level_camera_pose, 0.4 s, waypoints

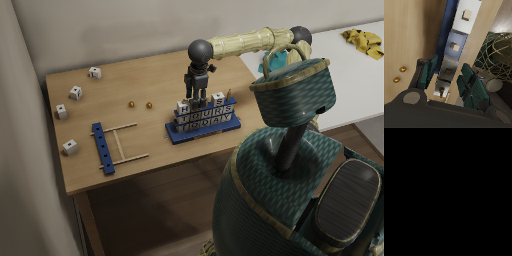R 77 990 1038, 0 100 0, 36 0 -93, 56. Base. Camera 1178, 5 75 67, 100 -6 0
R519747509500600500536500407056 B500500500

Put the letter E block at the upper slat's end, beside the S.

R517733510500600500533500406056
